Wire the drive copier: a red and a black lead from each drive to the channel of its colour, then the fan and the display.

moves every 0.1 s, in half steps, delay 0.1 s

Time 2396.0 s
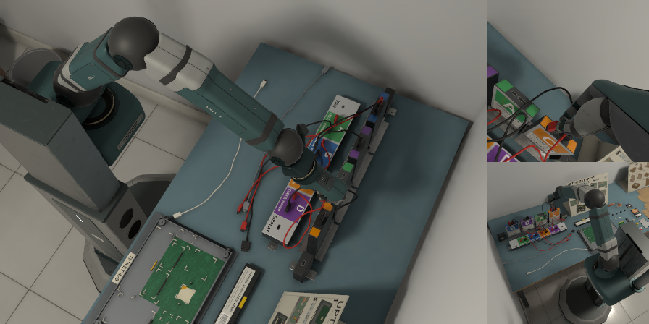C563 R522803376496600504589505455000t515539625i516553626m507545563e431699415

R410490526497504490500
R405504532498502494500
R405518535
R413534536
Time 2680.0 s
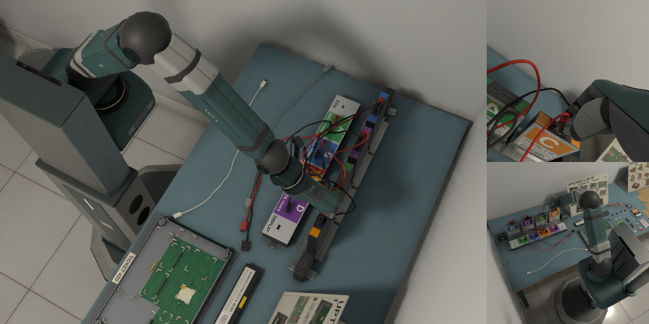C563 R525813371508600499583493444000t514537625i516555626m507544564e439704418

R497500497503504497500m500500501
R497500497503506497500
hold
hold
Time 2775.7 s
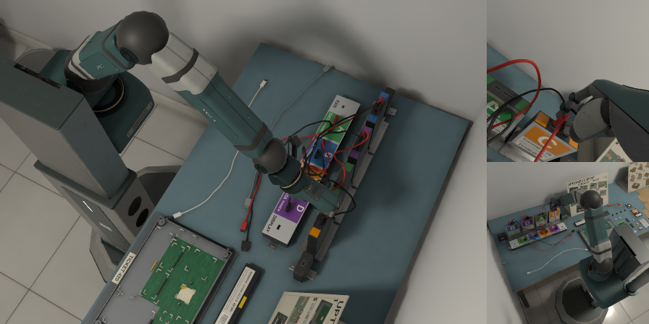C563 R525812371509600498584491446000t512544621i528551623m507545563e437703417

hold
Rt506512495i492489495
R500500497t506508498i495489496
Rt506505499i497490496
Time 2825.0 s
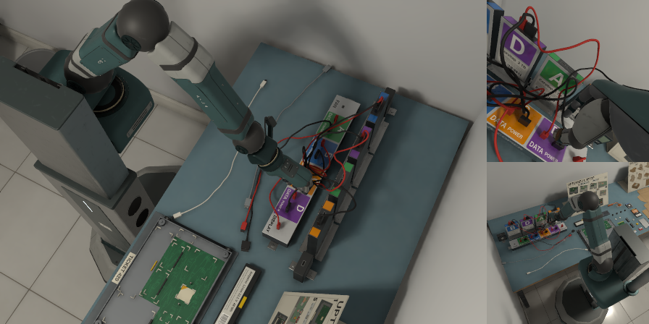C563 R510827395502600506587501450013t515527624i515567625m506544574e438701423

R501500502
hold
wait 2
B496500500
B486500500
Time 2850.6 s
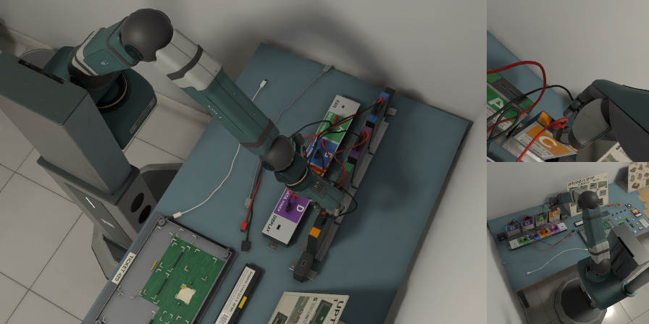C563 R526811372500600497587498452013t515527624i515568625m507544574e439703420

Ri500501501
Ri500500501
Ri500498500
hold
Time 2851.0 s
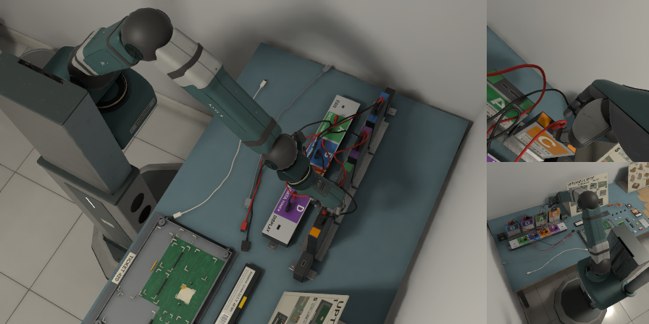C563 R526810372499600497588499452013t515528624i515567625m507544574e439703420

R499498498t500497500i500501500
R499486498
R500470500
R497456500
R493444498500500500500
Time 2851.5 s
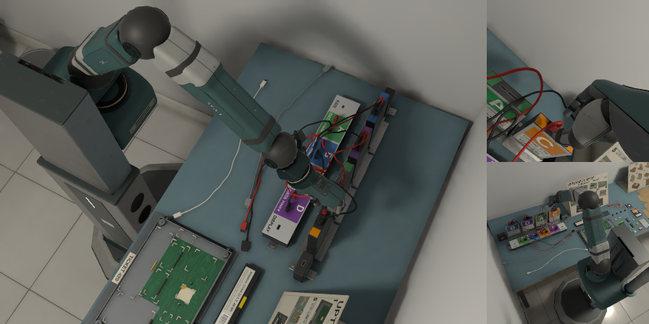C563 R526806372499600497588499452016t515525624i515569626m507544574e437701421

R479434496498500501500
R462430495
R438452496496500501500
R416480498493500501500
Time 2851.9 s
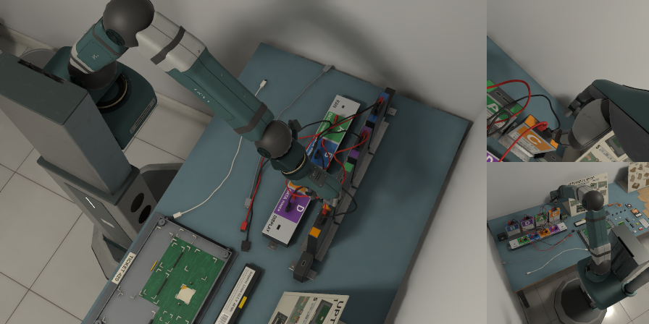C563 R520793371499600495588499452016t515525624i515569626m507544574e428694425

R406502502492500499500
R405512507490500500500
R405516510490500500500
R406518514491500502500
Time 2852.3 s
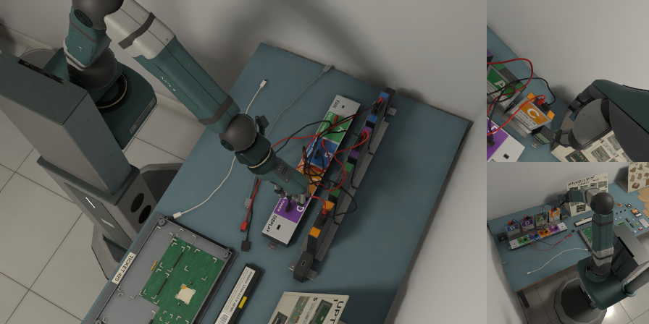C563 R500793372500599489588495452016t515525624i515569626m507544574e416687430

R406518517491500502500
R413518519491500502500
R445510511
R480504504
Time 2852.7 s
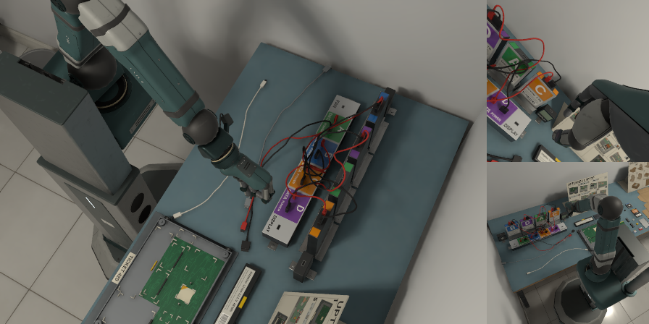C563 R482797376500598482588492453016t515525624i515569626m507544574e407683435

hold
hold
hold
hold
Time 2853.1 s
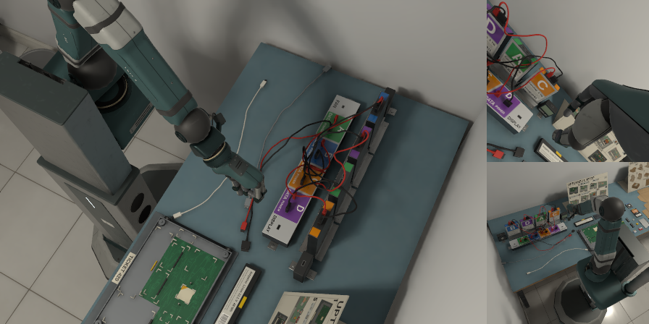C563 R481797376499598482588492452016t515525624i515569626m507544574e407683435

Rt500499500i500502500
Rt500491502i500511502
Rt500478502i500524501
Rt500469500i500531499
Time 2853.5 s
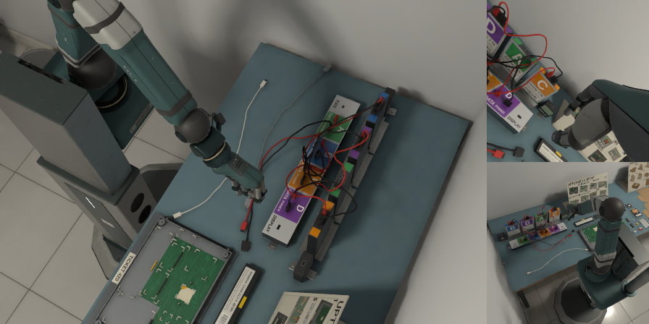C563 R481797376499598482588492452030t515516626i515580627m507544574e407683435

Rt500471497i500526496
hold
hold
hold
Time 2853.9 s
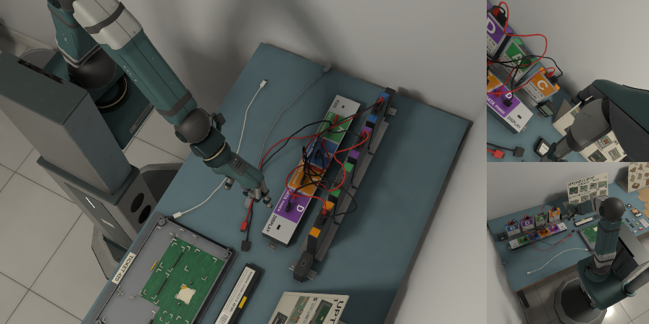C563 R481797376499598482588492452069t515489623i515601625m507544574e407683435

hold
R540494508506500498500t500511501i500489500
R580486520511500494500
R598486529512498493500t500514501
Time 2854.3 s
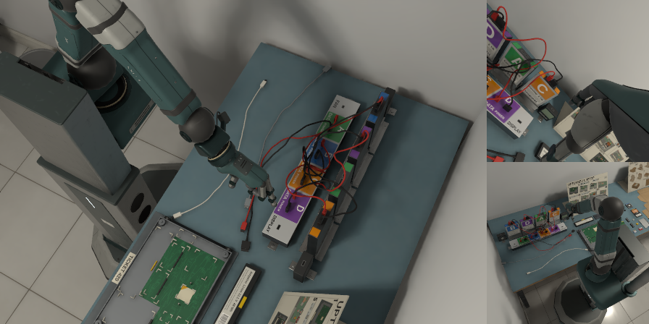C563 R489796378501599486587492452057t515496624i515593626m507544574e410684434

R597486534512498493500t500505500i500501500
R595484541512498493500t501514501i501490501m500500498
R595486544512500493500t500503499i500498499m499500500
R596492545513500494500t500509500i500490500m500500499
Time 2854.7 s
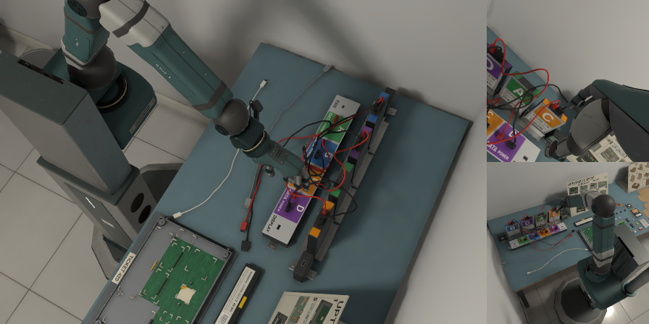C563 R509793386506600495588493452042t516508625i515585626m506544573e419687433

R595498544513500494500t500496499i500504498m500500501
R594512537511498494500t499497499
R589528531508498494500
R568550520
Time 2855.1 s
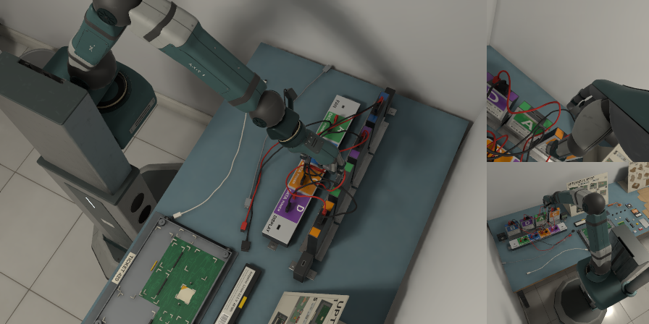C563 R529795393509600503588494452046t515505624i515589624m506544574e431694431

R540564511503500497500
R515562506
R501548504t501499500
R488528510
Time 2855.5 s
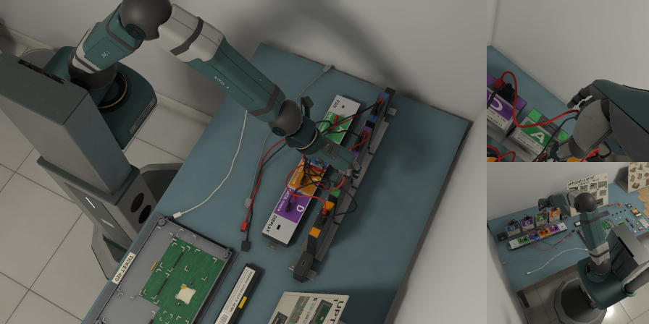C563 R534807395509599505588494452047t515505623i515589624m506544574e440700429

R474510516500500500500
R465500521501500502500
R456502525503500503500
R441504532503500503500
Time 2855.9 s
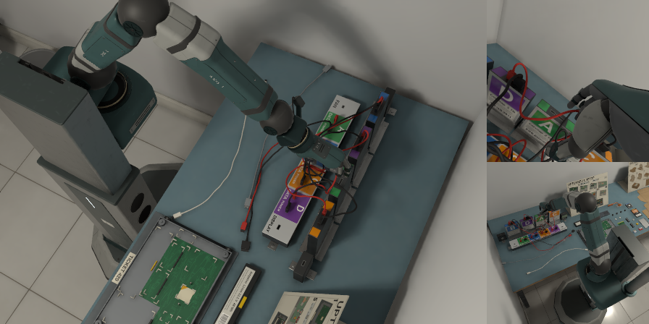C563 R527809399509599506588495452047t515504623i515589624m506544574e437697430

R426504539504500505500
R414502547504500505500
R416494543504500505500
R455464511501500504500
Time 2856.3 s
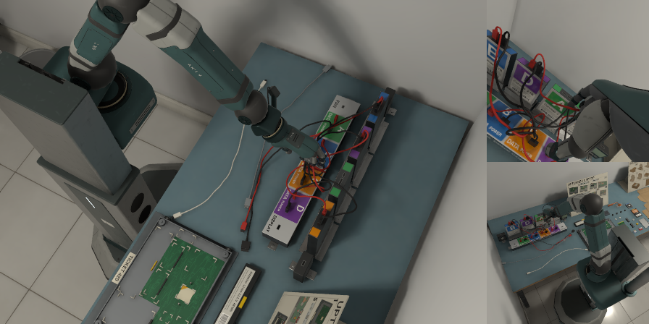C563 R510809408506599508588498452047t515504623i515589624m506544574e427690435

R497432477496500501500
R504412461492500496500
R490410462491500495500
R485440479
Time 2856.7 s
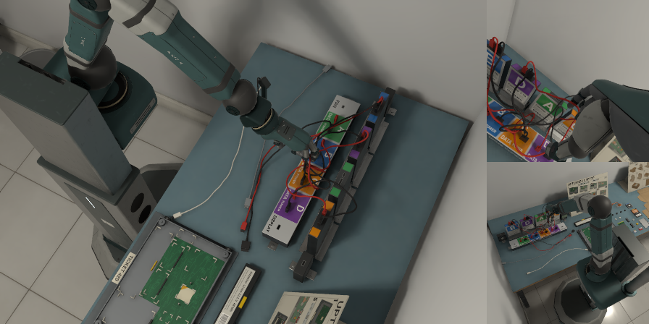C563 R509792402508600503588494452047t515504623i515589624m506544574e415685438

hold
R502500496
R502502496500500500500i499500500
R499498498
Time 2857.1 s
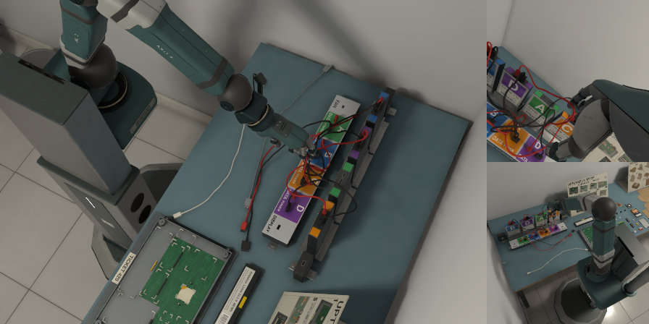C563 R508790401508600502588494452047t515504623i515589624m506544574e414684439

R495502504499500498500
R479526522499500493500
R460552540497500487500
R458572544496498483500
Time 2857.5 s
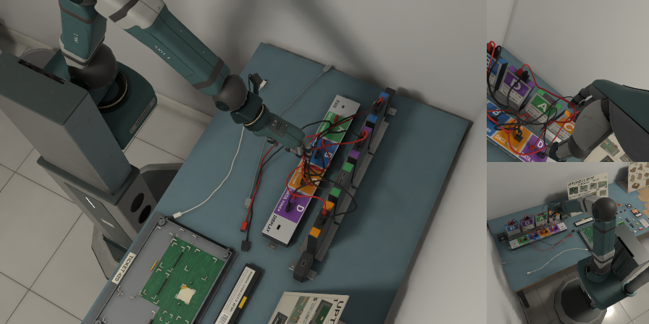C563 R504795405513599501587489453047t515504623i515590624m506544574e413684439

R466580538495498478500i500499500
R476578530494500477500
R479570525494500477500
R479554522495498481500
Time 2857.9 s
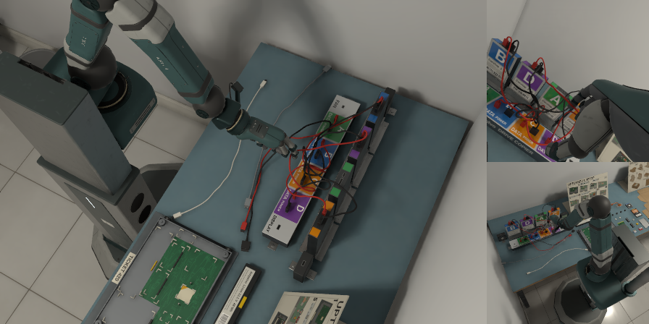C563 R498811411529596497585473454047t515504623i515589624m506544574e424689436

R481538518495498484500
R488518510497500490500
R495506504i501500500
hold
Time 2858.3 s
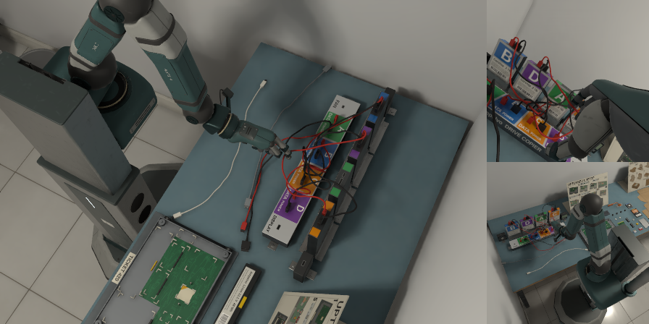C563 R496816414537593495582465455047t515504623i515589624m506544574e430692434

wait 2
Rt500498501i499502501
Rt500493501i499508501
Rt500488500i500510501
Rt500488499i500513499
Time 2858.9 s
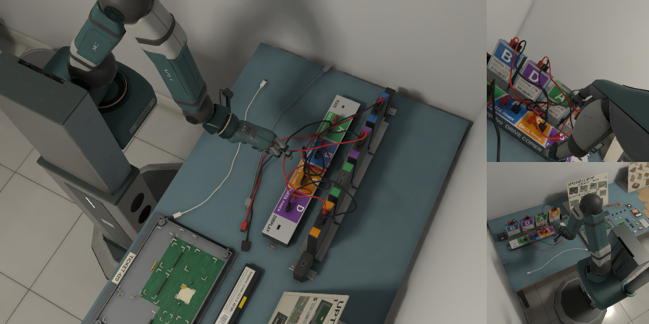C563 R496816414537593495582465455058t515498624i515597625m506544574e430692434

Rt500491499
Rt500494499
hold
Rt500499500
R503498500
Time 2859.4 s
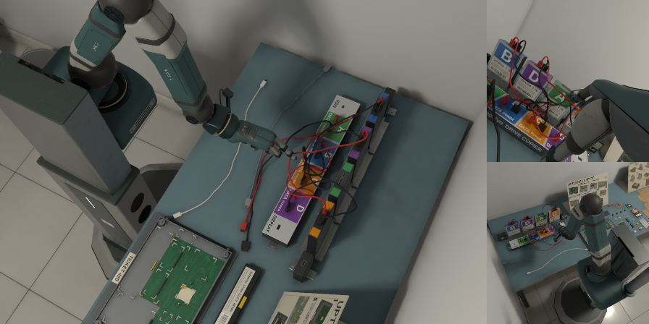C563 R496816414537593495582465455072t515487623i515606624m506544574e430692434

R513490494
R521478488
R523460487
R518440488
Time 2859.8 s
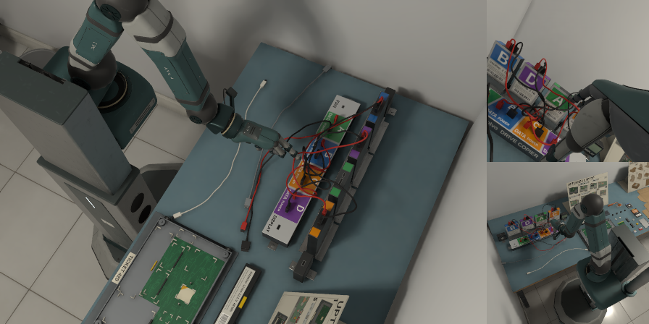C563 R500812412536593495582465455072t515488623i515606624m506544574e427690435

R505422478498504501500
R489412465497506503500
R472414453495508504500
R464426449493510503500
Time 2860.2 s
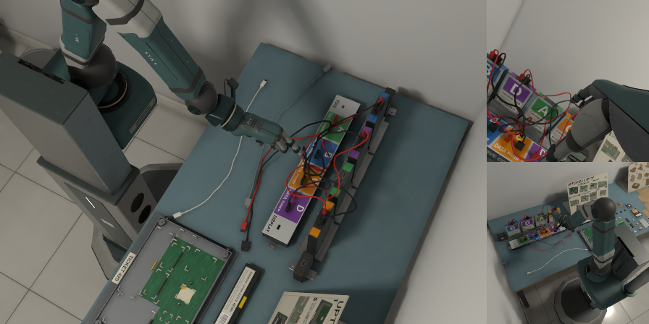C563 R498794405535593492581466453072t515488623i515606624m506544574e409683441

R474458465
R490486485
hold
R500500497
